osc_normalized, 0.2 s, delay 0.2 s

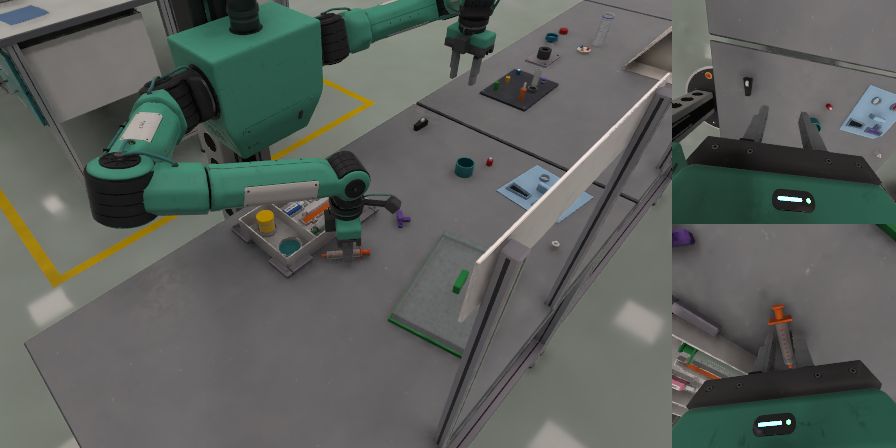R 544 -146 19, 0 0 -100, 77 -64 0, 26. L 439 382 186, 0 0 -100, 100 1 0, 46. Base. Camera 1002 -592 749, -52 47 -71, 69 72 -3

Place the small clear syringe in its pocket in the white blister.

[0.004, -0.004, 0.001, 0.000, 0.000, 0.000, 0.59, 0.000, 0.000, 0.000, 0.000, 0.000, 0.000, 0.17, 0.000, 0.000, 0.000]
